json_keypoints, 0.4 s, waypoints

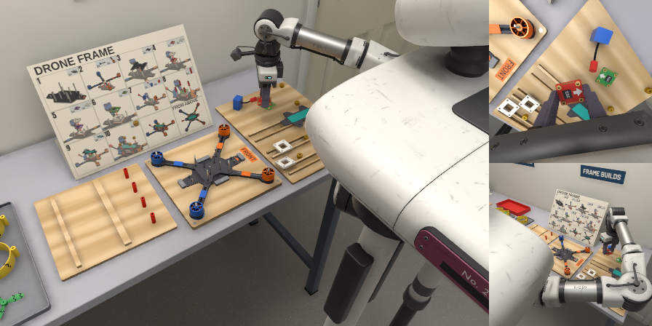R 727 -124 98, 0 -1 -100, 86 -51 0, 41. Base. Camera -48 486 800, 58 -41 -70, -56 -83 2
{"arm": {"points": [727.3, -123.7, 217.9, 701.1, -108.8, 97.8, 753.5, -140.1, 98.0]}, "base": [0.0, 0.0, 0.000]}

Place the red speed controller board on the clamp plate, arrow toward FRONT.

{"arm": {"points": [680.4, -11.6, 216.7, 668.5, 12.5, 96.8, 691.4, -35.3, 96.6]}}
